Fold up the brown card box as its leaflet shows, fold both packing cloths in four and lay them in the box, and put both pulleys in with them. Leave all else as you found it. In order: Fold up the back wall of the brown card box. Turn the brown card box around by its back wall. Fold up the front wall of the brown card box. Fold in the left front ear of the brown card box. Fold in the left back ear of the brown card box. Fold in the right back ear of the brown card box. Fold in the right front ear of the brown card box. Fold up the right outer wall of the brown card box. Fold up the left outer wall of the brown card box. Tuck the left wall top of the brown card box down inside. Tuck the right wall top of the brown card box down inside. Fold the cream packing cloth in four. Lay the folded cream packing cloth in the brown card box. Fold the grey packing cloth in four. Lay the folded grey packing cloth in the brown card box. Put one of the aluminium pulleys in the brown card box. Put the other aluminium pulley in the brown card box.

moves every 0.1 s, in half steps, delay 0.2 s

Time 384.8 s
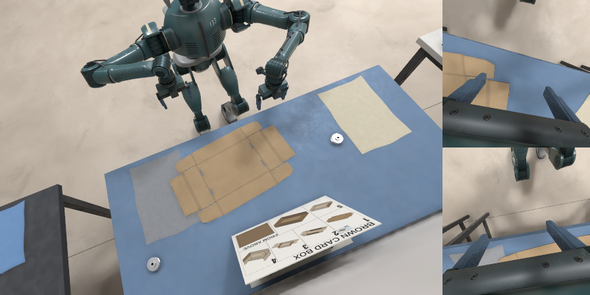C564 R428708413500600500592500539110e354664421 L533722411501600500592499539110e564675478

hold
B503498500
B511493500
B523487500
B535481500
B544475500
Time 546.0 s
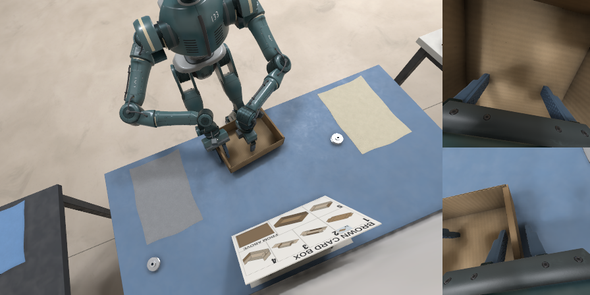C564 R476741354526582449412498453043e388688386 L503747378500600500545500411099e542696441

R500480502502502498500
R498482502504500499500
R500490500
R500498498502500500500
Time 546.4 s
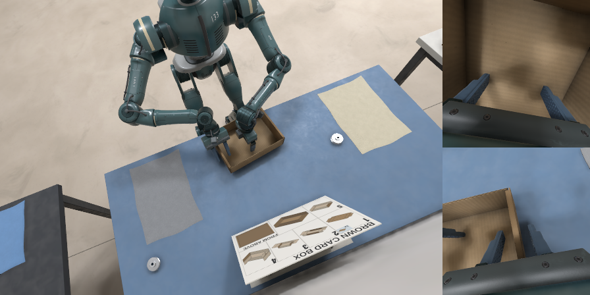C564 R476737355526583450412499453045e387686386 L503747378500600500545500411099e542696441

hold
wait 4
R502504500
hold
hold
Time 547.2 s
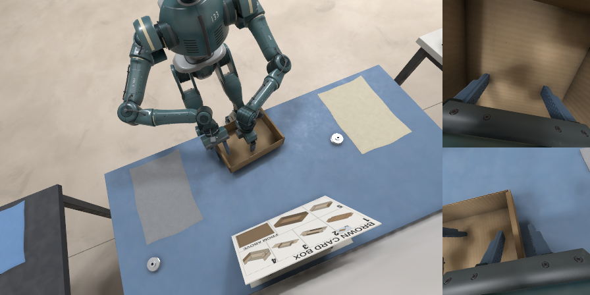C564 R476737355526583451412500453045e387686386 L503747378500600500545500411099e542696441

hold
R500494500502500502505 L499512504500502500495
R498486502506500503500 L499498504
R499474504511500507500 L498476502500500500495
R497464505513500508500 L500450502
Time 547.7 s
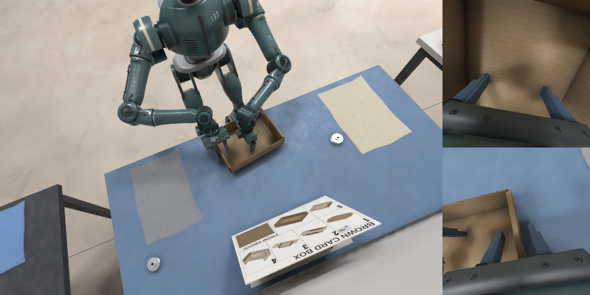C564 R476735355525584452412500453050e387685385 L503747378501600500545500410094e542697441

R497456506515500508500 L500432502500492500495
R497456506517502508500 L499430504500484500500
R500464502519506507500 L495430507500478502495e509468491
R503476495519508506500 L495438511500478502500e515460492
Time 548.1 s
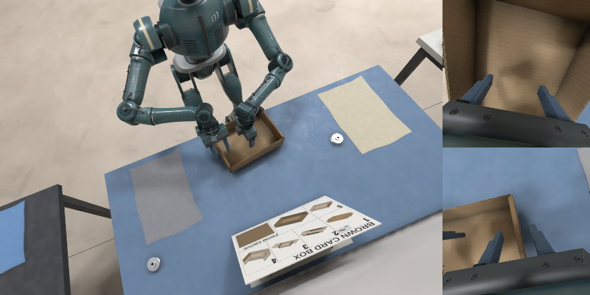C564 R476728356521589460412500453050e390680383 L503736378501600500548500412085e544692440

R507484491517510506500 L496456517500474500495e520462495
R507486489517512504500 L493478523502472500500e520472501
R507486489517514504500 L492490527502472500495e521480505
R506488487517514504500 L490490528500470500500e519480506
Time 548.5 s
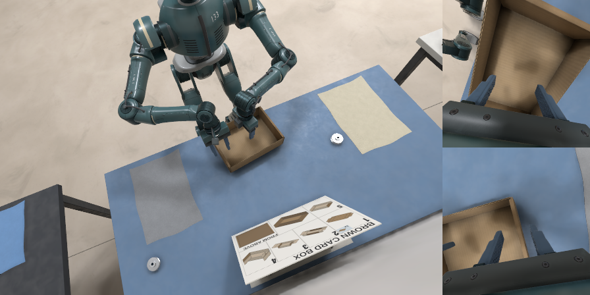C564 R476723355514595471409501459050e395677382 L502725381500600500563500422075e547685439

R512494486513516504500 L490490528500470500495e519478506
R516498484510518503500 L490490528500470502500e519478506
R518502483510518503500 L492490527502472502495e515488506
R520502481510518503500 L492490527502472500500e509496505
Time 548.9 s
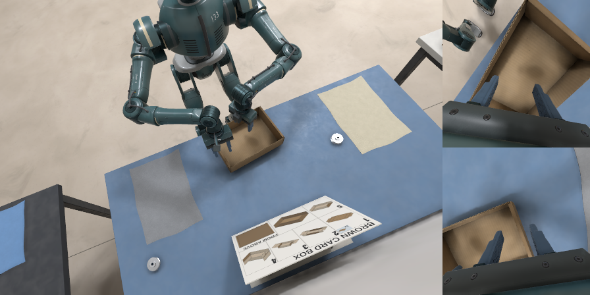C564 R478721352509598480405503469050e402676381 L500723387500600500578500438065e551681440

R520502481508518503500 L490492530500470500495e511494507
R520502481508518503500 L490498530500470500500e513488506
R520502481510518503500 L490500530500470500495e511488505
R520502481510518503500 L488502532502470500500
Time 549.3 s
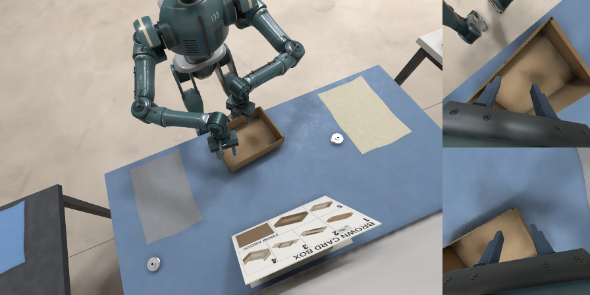C564 R482721349505599487402503482050e411674381 L498721393500600500590500456055e554679442

R520502483510518503500 L490500532502470500500
R520500483508518503500 L490500530500472500500e509494505
R518500483508516503500 L492500527500474500500e511484505
R516500484506514503500 L491500525500476500500e511486505
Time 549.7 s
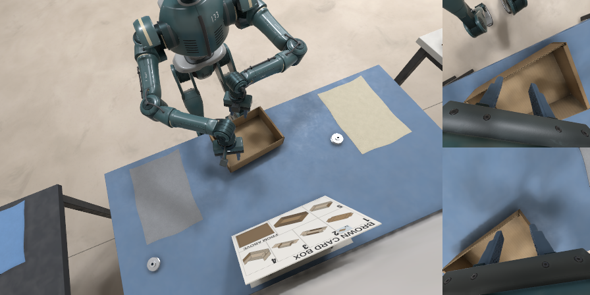C564 R487721344501600495400501498050e421673383 L495721400500600500598500479050e556678443

R513502488506512501500 L493500519500482502500
R509502493504508501500 L494502513500488502500
L497500506502492500500
hold
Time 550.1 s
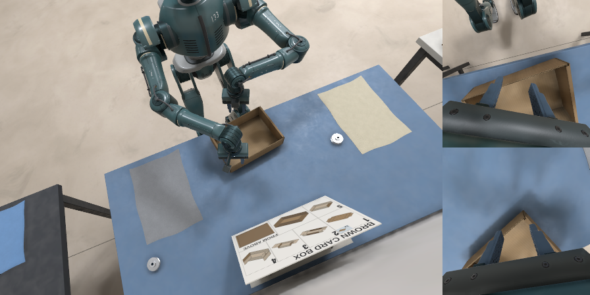C564 R490722342500600500400500506050e429671385 L494721404499600500600500491050e557677443

L500500500500500500500
hold
hold
hold
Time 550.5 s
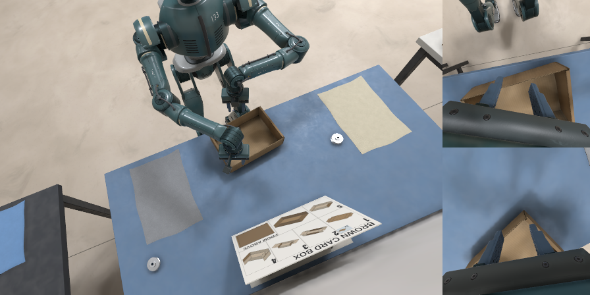C564 R490721342499600500400499506050e429671385 L494721405500600500600500494050e557677443

R500500500
R500498500
hold
hold
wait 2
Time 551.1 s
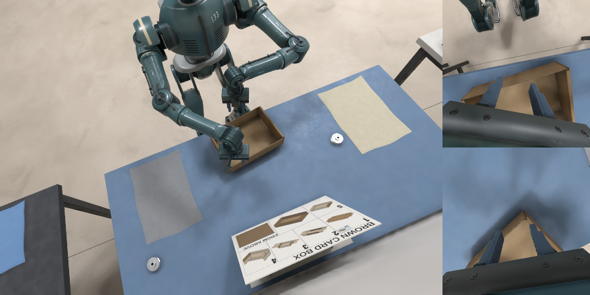C564 R490721342499600500400499506050e429671385 L494721405500600500600500494050e557677443

B501502501
B503505503
B506509506
B508513509
B511517511
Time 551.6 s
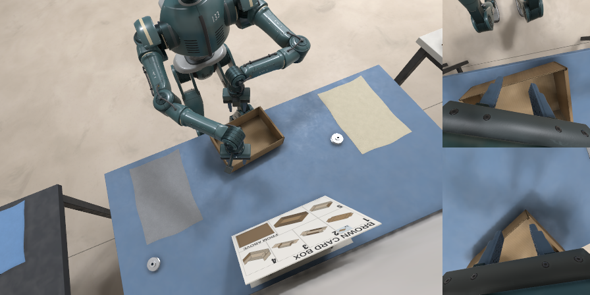C564 R493721342500600500400500505050e432671384 L496721405500600500600500494050e560677444

B513520514
B514523516
B516526518
B518529519
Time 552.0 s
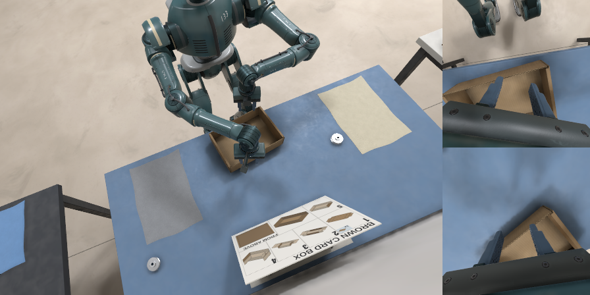C564 R509721342499600500400499502050e446671382 L509721405500600500600500498050e571677447

B519531521
B521534522
B522536524
B523538525
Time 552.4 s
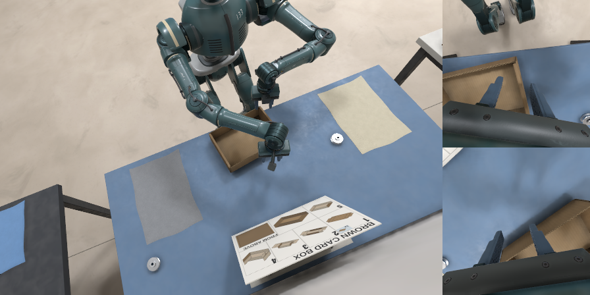C564 R533721344499600500400499495050e468671380 L529721407500600500600500504050e588677452

B524539527
B524539527
B524540527
B524541527
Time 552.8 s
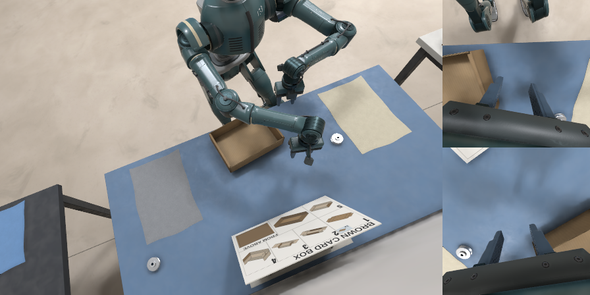C564 R563721348499600500401499488050e495671379 L555721410500600500599500512050e610677460

B525541527
B525540527
B524539526
B523538525
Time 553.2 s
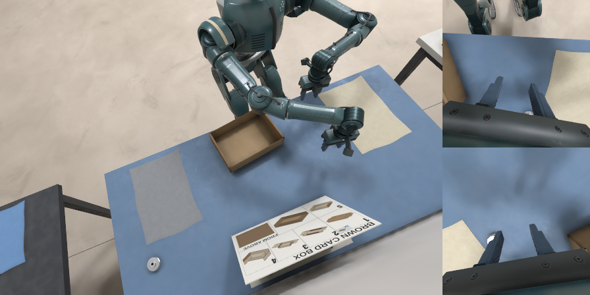C564 R594721355499600500402499480050e524671380 L581721416500600500598500520050e632677470

B522537524
B522535524
B520533522
B518530520
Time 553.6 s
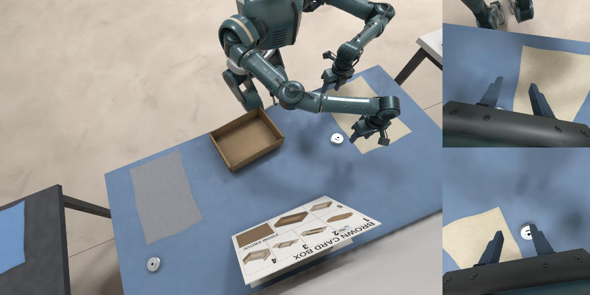C564 R622721363499600500404499473050e550671384 L604721424500600500596500527050e651677481

B517527518
B515524517
B513521515
B511517512
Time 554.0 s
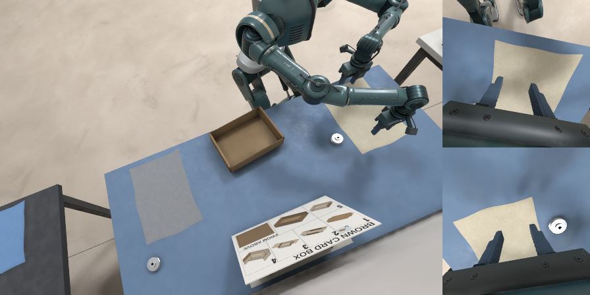C564 R642721371499600500405499468050e569671387 L621721430500600500595500532050e665677490

B509514509
B507510507
B504507504
hold
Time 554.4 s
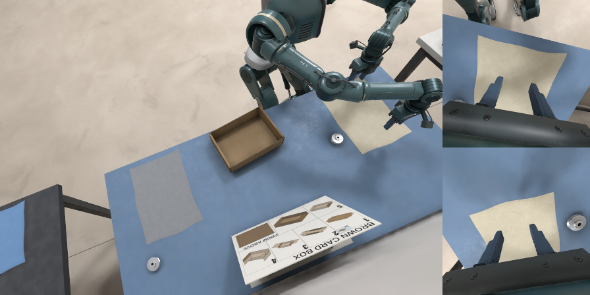C564 R653721375499600500406499465050e580671390 L630721434500600500594501535050e672677495

hold
hold
R500500500
hold
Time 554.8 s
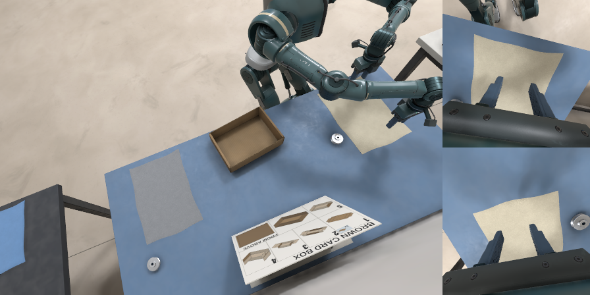C564 R654721376499600500406499465050e580671390 L631721435500600500594500535050e673677496

hold
hold
R498516502 L498516502
R496534503 L497534505
R496550503 L495550507
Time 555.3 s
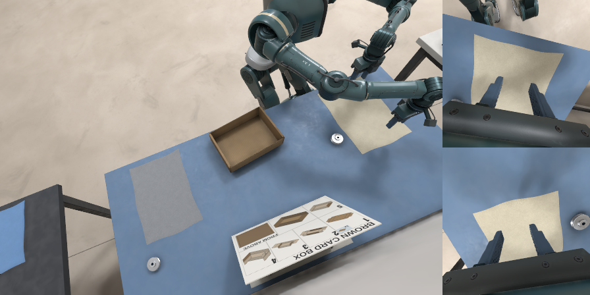C564 R654722376500600500406499465050e580671390 L631722435500600500594500535050e673677496

R497554505 L495556505500498500500
R495558507500498500500 L493562507
R495556505 L493558507
R494550503 L495552507
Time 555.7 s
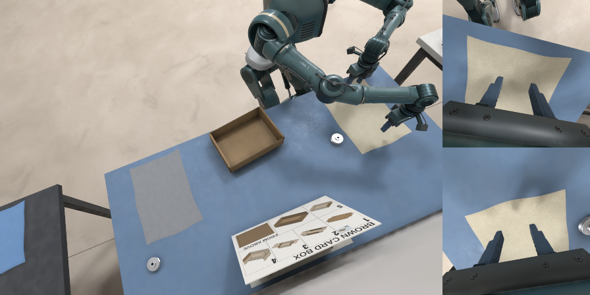C564 R653733377499600500407499464050e579677390 L630733436500600500593500536050e672683498

R496542503 L497544505
R498534502 L498534502
R500528502 L498528500
R500522500 L500522500
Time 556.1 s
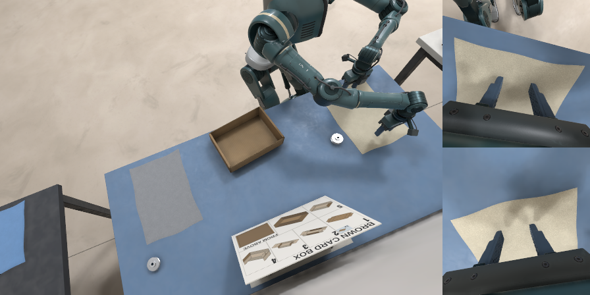C564 R652743378499600500407499464050e579682391 L629743437500600500593500536050e671688499

R500518500 L500518500
R500514500 L500514500
R500510500 L500510500
hold
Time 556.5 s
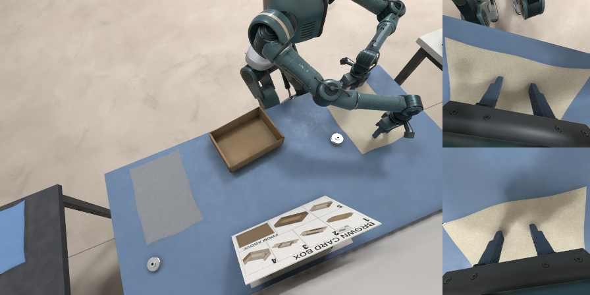C564 R652747377499600500407499464050e579683392 L629747437500600500593500536050e671690499

R500506500 L500504500
R500506500500500500500
hold
hold
R500506500500500500497 L500504500500500500497
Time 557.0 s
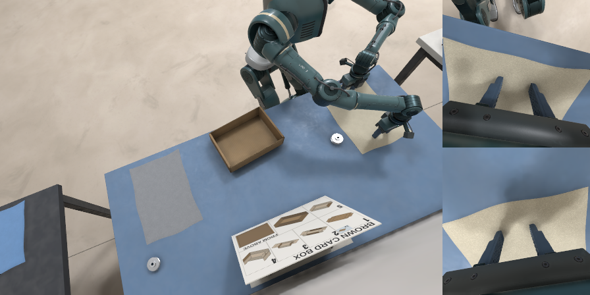C564 R652747378500600500407500464050e579683392 L629747437500600500593500536050e670690499

L500504500500500500496
R498506500500500502497
L500504500500500502497
R500506500500500500497
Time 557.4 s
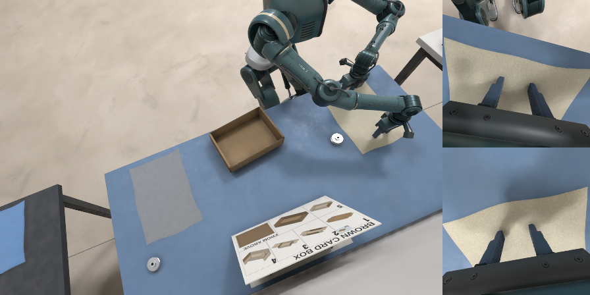C564 R652747378501600500407500464045e579683392 L629747437501600500593499536046e670690499

L500504500500500500497
R498506500500500500497
L498504500500500502497
R498506500502500502497
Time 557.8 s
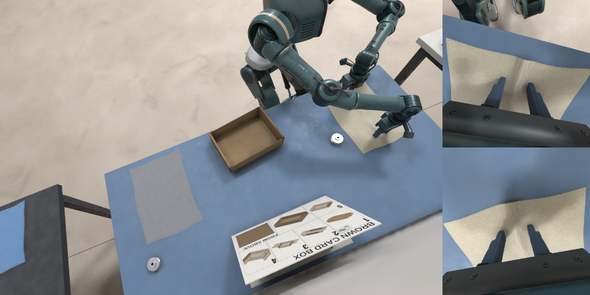C564 R652747378501600500407500464040e579683391 L629747437501600500593499536041e670690499

L500504500500500500497
R500506500500500500497
L500504500500500502497
R500506498500500500497
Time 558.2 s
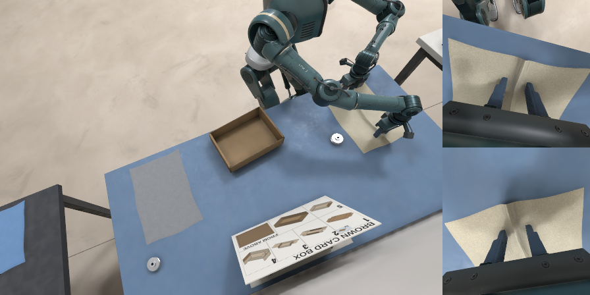C564 R652747378500600500407500464034e579683392 L629747437501600500593499536035e670690499

L500504500500500500497
R500506500500500502497 L500504500500500500500
L498504500500500500497
R498506500500500500497
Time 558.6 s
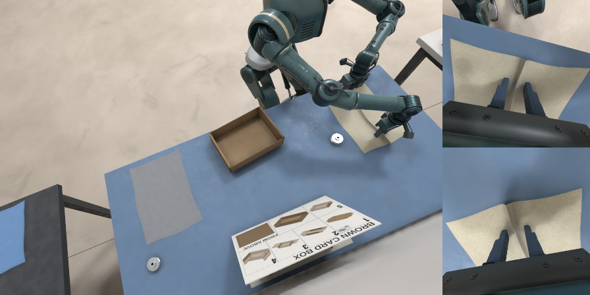C564 R652747378500600500407500464028e579683392 L629747437501600500593500536029e670690499

L500504500500500502497
R498506498500500500497
L500504500500500500497
R500506500500500502497
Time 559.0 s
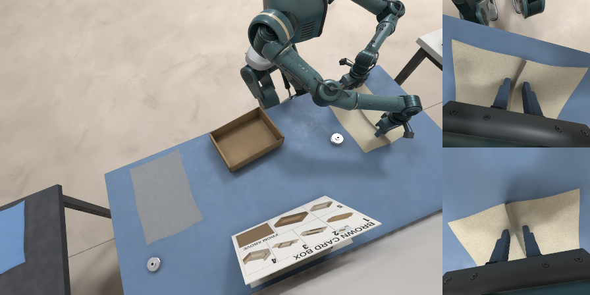C564 R652747378501600500407500464022e579683391 L629747437500600500593500536023e670690500

L500504500500500500497
R500506500500500500497
L500504500500500502497
R498506498500500500497
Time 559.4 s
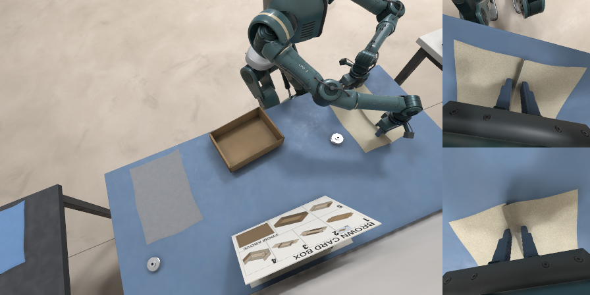C564 R652747378500600500407500463017e579683392 L629747437501600500593500536018e670690499

L500504500500500500497
R498506500500500502497
L498504500500500500497
R500506500500500500497
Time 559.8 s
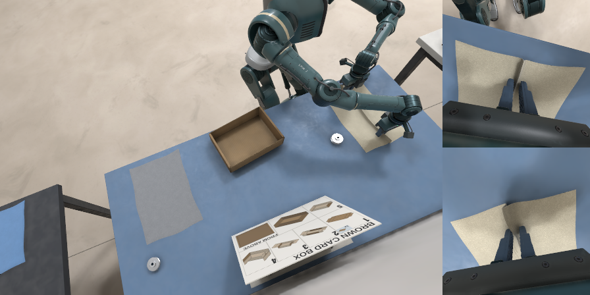C564 R652747378500600500407500463011e579683392 L629747437500600499593500536012e670690499

L500504500500500502497
R498506498500500500497
L502504502502500500497
hold
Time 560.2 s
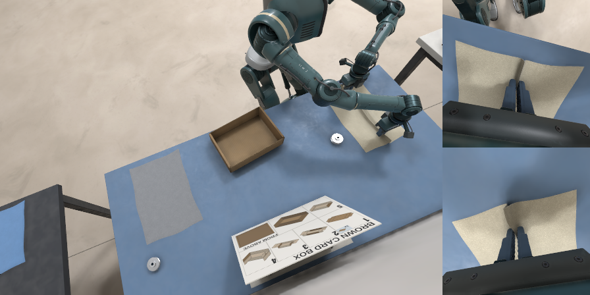C564 R652747378501600500407500463002e579683391 L629747437500600499593500536003e670691500

L500504500
L500504500500500500508
hold
hold
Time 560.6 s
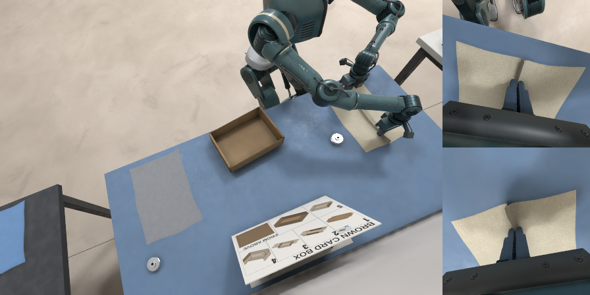C564 R652747378501600500407500463002e579683391 L629747437500600500593500536002e670690499

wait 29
R500500500 L502498500500500502506
R500492500 L502490502
R502480500 L502478502
R504470501 L502470502e508478497
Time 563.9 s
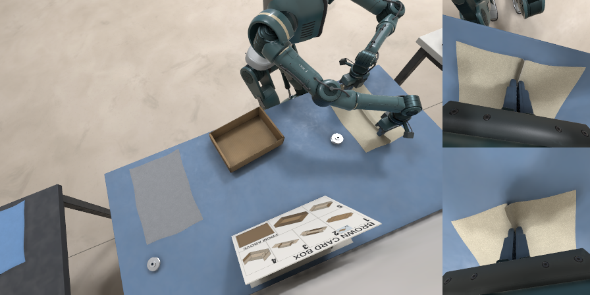C564 R652746378500600500407500463002e579683391 L629747437500600500593500536002e671690500

R506466501 L506468501
R506466503 L506468503
R508464503 L507466505
R509466505 L509466505
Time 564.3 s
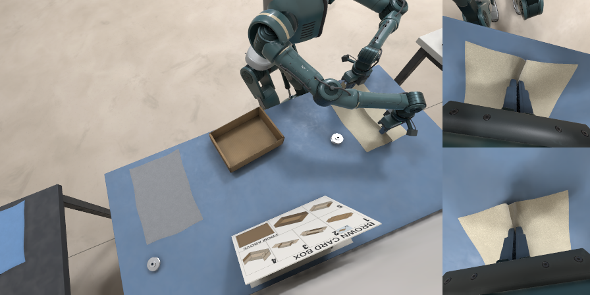C564 R653739378500600500407500463002e579680391 L630740438500600500593500536002e672686500

R511466505 L511466505
R511468505 L511468505
R511466505 L510468503
R510466503 L511466505
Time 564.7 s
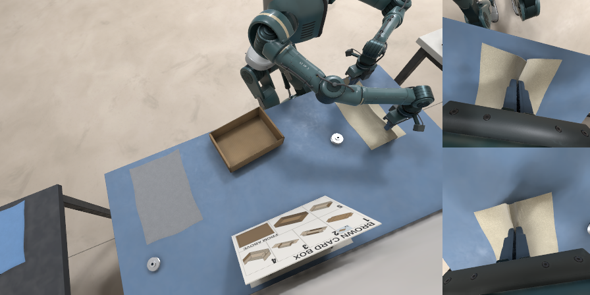C564 R655733379500600500407500463002e581677391 L632734438500600500593501536002e674683501

R511468505 L509466505
R509468505 L509468505
R511466505 L511468505
R510466503 L511468505
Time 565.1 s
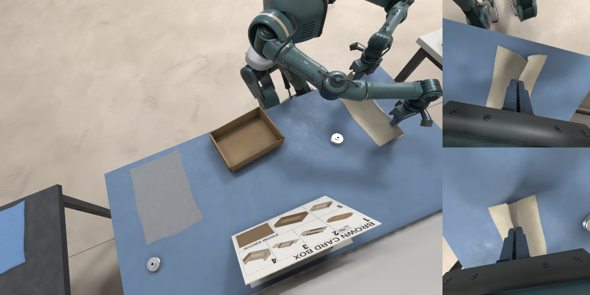C564 R657726380500600500407500463002e583673393 L634727439500600500593501536002e675680502

R510468503 L511468505
R508472503 L509470505
R506476503 L506478503
R504482501 L506484501
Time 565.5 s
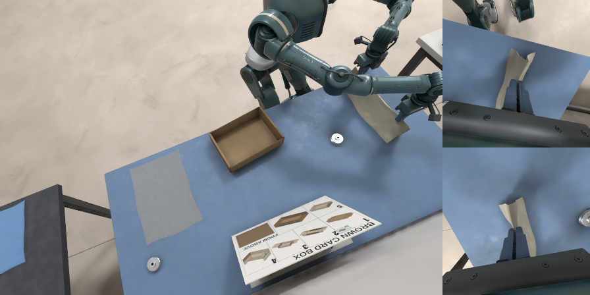C564 R659719381500600500407500463002e586669395 L636719440500600500593501536002e676676503

R504492501 L504492501
hold
R500500500 L500500500
hold
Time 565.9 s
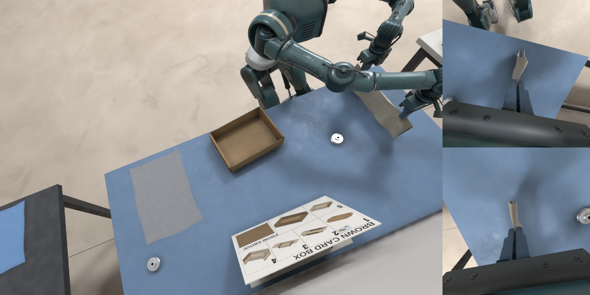C564 R660716381500600500407500463002e587667396 L637717441500600500593500536002e677675503

hold
hold
hold
R500500500
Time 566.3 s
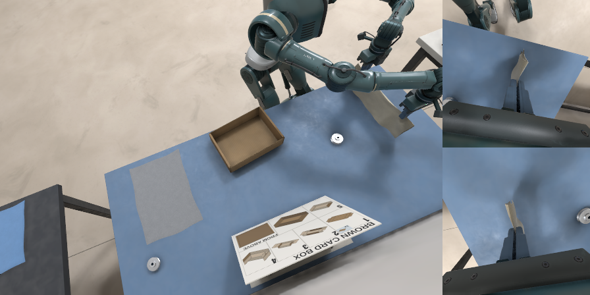C564 R660716381500600500407500463002e587667396 L637717440500600500593500536002e677675503

hold
hold
hold
hold
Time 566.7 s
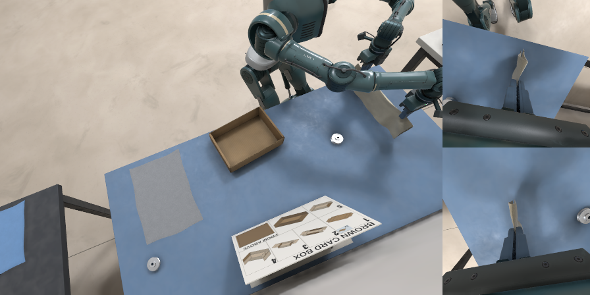C564 R660716381500600500407500463002e587667396 L637717440500600500593500536002e677675503

hold
hold
hold
hold
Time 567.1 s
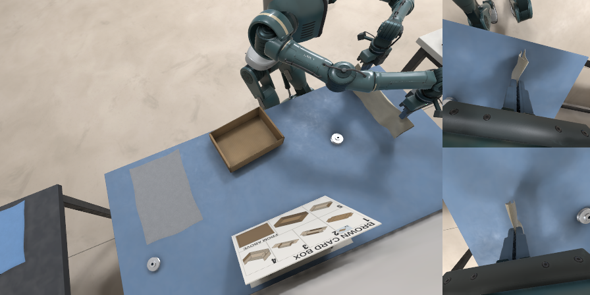C564 R660716381500600500407500463002e587667396 L637717440500600500593500536002e677675503

hold
hold
hold
R496502499502502500500 L496502499500500498500
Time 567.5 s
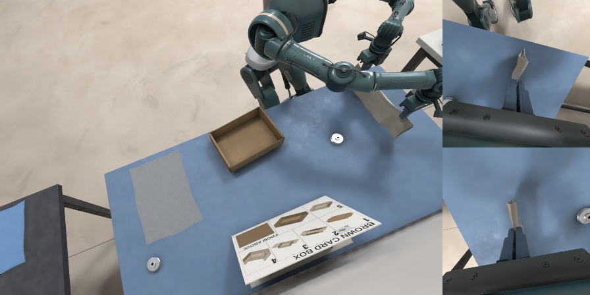C564 R660716381500600500407500463002e587667396 L637717440500600500593500536002e677675503

R492506497 L490506497502500498500
R485512494502500498500 L485510494502500498500
R483514492501498496500 L481514493501500496500
R478516489501500494500 L477516491501500494500
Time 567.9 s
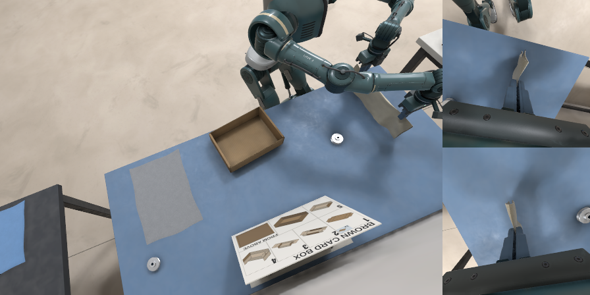C564 R659717380501600501407501464002e584668393 L635718440501600501593499536002e676676501

R474518489503500494500 L474518489503500494500
R474520489503500492500 L474520489503500494500
R474522489503500492500 L474520489503500492500e486486468
R474520489505500491500 L477520491503500492500e485472466
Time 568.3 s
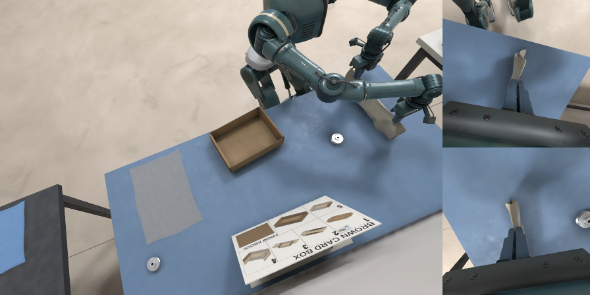C564 R654721378506600502407506464002e576673386 L630722438505600502593494536002e673677495

R474520489505500491500 L474520489505500491500
R476522489503500492500 L474520489505500491500
R476520489503500492500 L475520491503500492500
R476522489505500491500 L477522491503500492500
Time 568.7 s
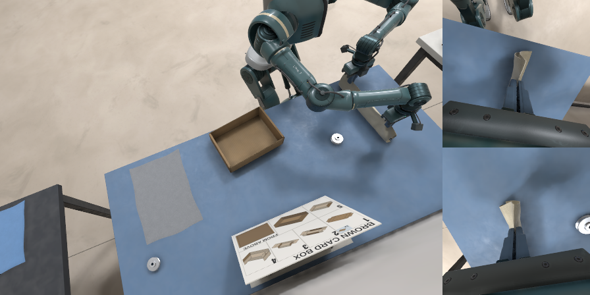C564 R648725376512599505408513464002e567677381 L625726435512599505592487536002e669674488

R477522491505500491500 L477522491503500492500
R477524491503500492500 L477522491503500492500
R477522491503500492500 L477522491503500492500
R476522489503500492500 L477522491503500492500
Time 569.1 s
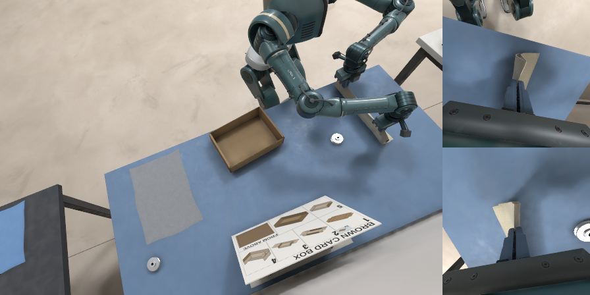C564 R643730374518598507409520465002e559681377 L620731434518598507591480535002e664676482

R476522489503500492500 L477522491503500494500e474490469
R477524491503500494500 L477524491503500494500e471482468
R477524491505500493500 L477522491505500491500e469486468
R477522491505500491500 L477522491503500492500
